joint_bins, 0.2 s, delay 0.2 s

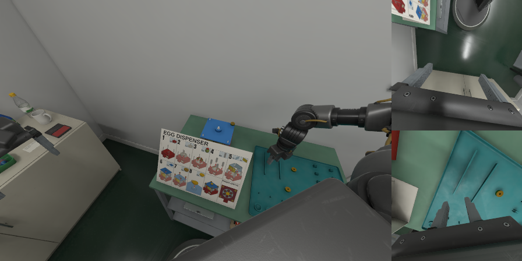R joints 91 81 -123 110 -60 -10 -62, 334 -540 121, 0 0 -100, -4 -100 0, 38. L joints 139 39 -123 124 -70 31 -145, 430 280 439, 0 0 -100, -71 71 0, 110. Torso joints 898. Base. Camera 124 -30 754, 63 -26 -73, -38 -93 0

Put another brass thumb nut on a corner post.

117 145 124 132 142 122 83 87 128 128 128 128 128 128 128 255 128 128 128 128
